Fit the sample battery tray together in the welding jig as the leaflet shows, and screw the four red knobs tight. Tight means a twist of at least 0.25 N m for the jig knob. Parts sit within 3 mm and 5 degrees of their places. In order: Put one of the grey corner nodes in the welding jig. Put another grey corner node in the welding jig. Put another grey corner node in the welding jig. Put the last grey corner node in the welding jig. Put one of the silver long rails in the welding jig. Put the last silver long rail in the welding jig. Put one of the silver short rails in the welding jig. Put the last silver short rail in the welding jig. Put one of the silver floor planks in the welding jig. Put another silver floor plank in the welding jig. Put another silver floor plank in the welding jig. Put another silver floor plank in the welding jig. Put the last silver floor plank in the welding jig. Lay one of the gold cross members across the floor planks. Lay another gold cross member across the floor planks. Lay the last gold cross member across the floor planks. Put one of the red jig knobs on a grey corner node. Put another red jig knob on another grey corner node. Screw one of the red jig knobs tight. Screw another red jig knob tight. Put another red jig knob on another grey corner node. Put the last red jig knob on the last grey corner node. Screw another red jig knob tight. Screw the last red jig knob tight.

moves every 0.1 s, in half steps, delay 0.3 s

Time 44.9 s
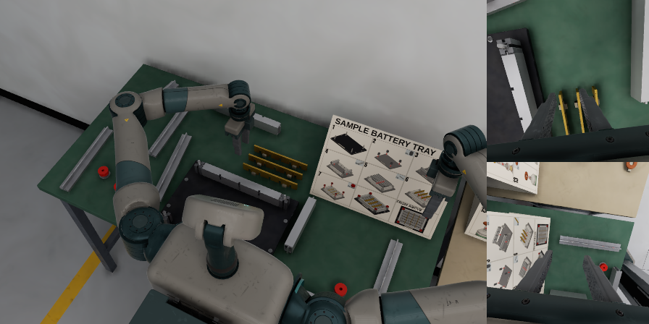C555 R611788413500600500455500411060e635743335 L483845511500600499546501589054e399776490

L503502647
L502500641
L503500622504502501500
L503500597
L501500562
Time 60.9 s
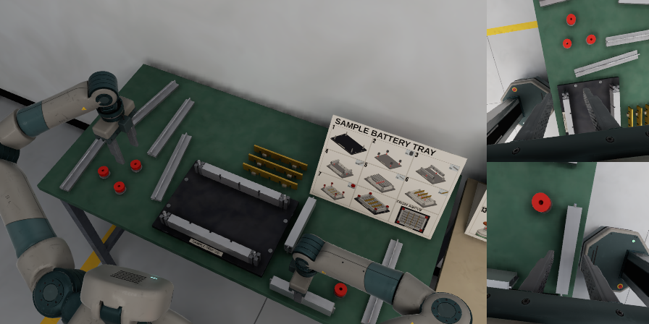C555 R527853379500600499455499411054e592765328 L401788462500600500545500589060e325749436

R500528498
Re499504504
R500506498
hold
R499500498500500500464
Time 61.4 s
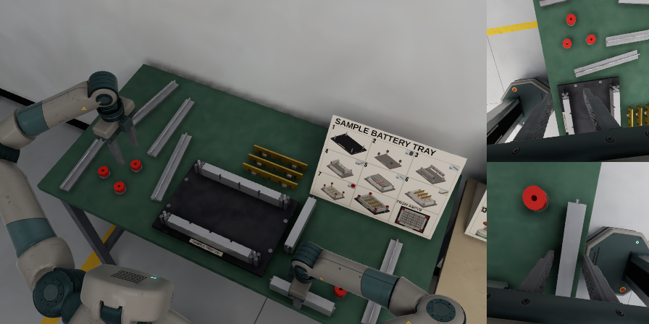C555 R527863379500600500455499411054e592772329 L401788462500600500545500589060e325749436

hold
hold
hold
hold
hold
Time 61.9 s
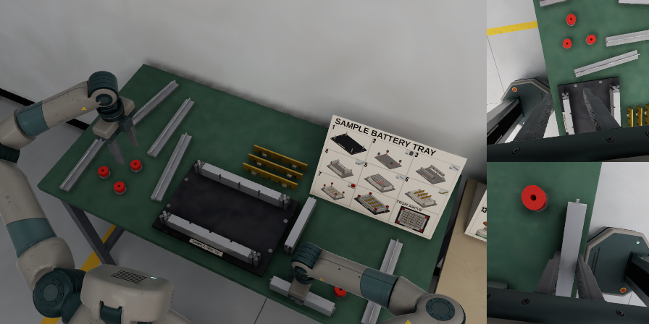C555 R527864379500600500455500411028e592772329 L401788462500600500545500589060e325749436

R500480498 L524508494500492500494
R500458498 L552522488500482500500
R500426500 L591538483500470500500
R504400499 L617550477500460500500
R521378497e507430465 L634556475500454500500e603488550
R547364495e511426441 L638560474500452500500
R569362494e513430421 L638558474500452498500
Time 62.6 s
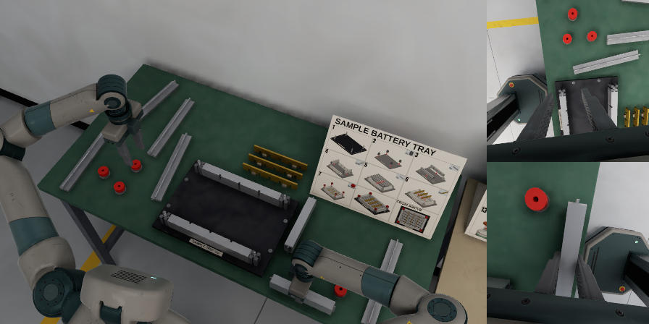C555 R527858379500600499455499411028e592769329 L408791461500600500537500593054e330749439

R586364493e511442414 L638558474500452498500
R593368492e509452416 L638558474500452498500
R597368493e505458423 L638560476502452499500
R597368493e502464433 L638560476502454499500
R596368495500500498500e499468444 L638560476502454499500
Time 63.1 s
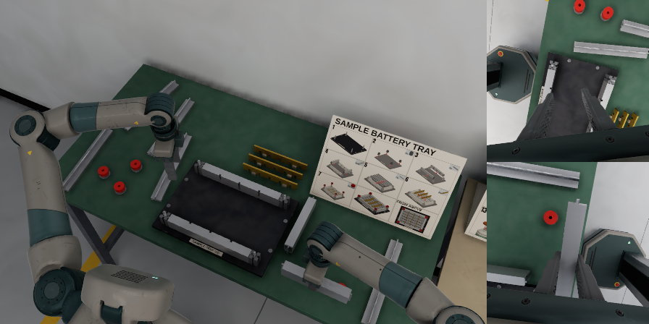C555 R537832378500600500455500411028e594755316 L437804456499600499504501600054e353747449

R597368493e496468456 L638560476500452498500
R594372494e496470468 L638560476501452496500
R580390495e495472480 L635560478501452496500
R561414496 L635558478503452497500
R534446496 L636558476502452499500
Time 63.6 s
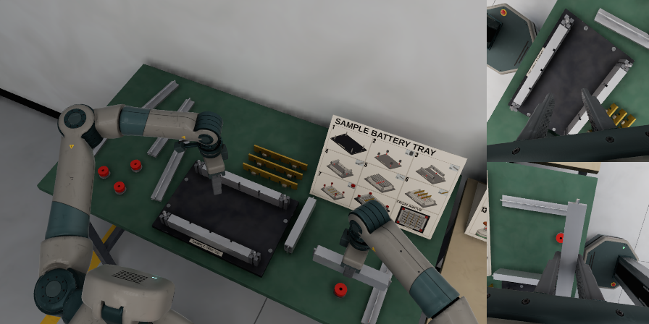C555 R558805377499600500455500410028e595747301 L466817450499600499469500595054e382749454

L637558478502452499500
R502490499 L637560478500452498500
L637560478501452496500
L635558478503452497500
L631556477502454499500
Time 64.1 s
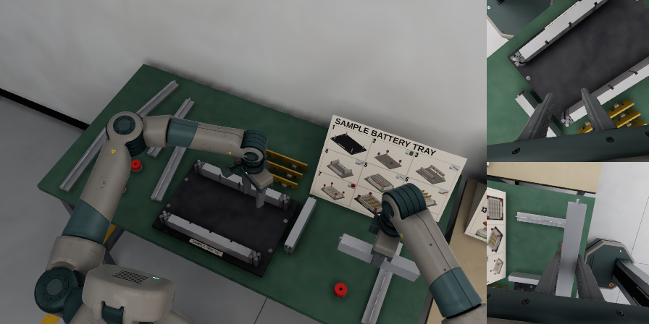C555 R570788376500600500455500411028e594743297 L496830445499600500438500579054e411755451

L614548481502462499500
L588538487502470499500
L551520494503482497500
hold
L502498500
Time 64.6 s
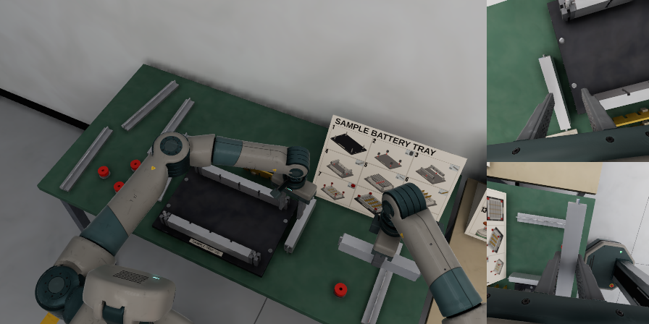C555 R571788376500600500455500411028e594743298 L524843440499600499415499553054e440765440

hold
hold
hold
hold
hold
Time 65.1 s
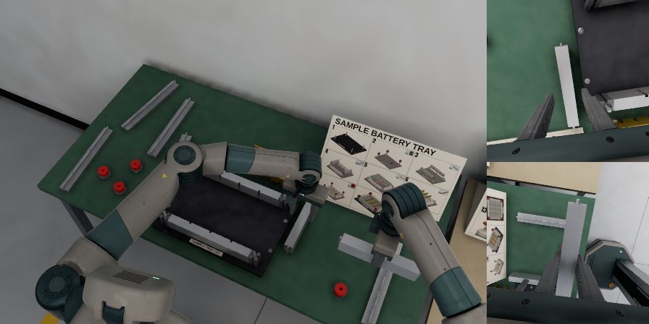C555 R570788376500600500455500411028e594743298 L531846439500600500411500547054e446767436

R494494501 L496496501
hold
L496498501
hold
L496498499
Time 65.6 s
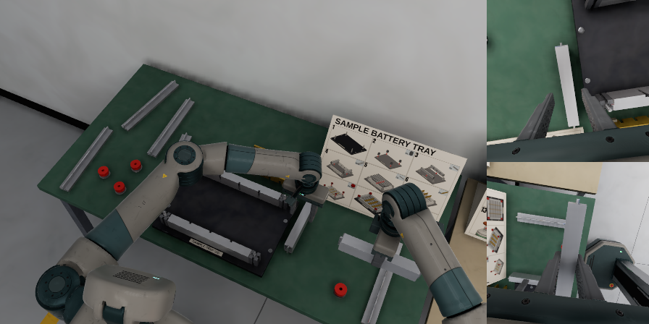C555 R570788376500600500455500411028e594743298 L531846440500600500412500547054e446767436

hold
L496508499500500500489
L497526497
L499548498
L499564498
L498568500
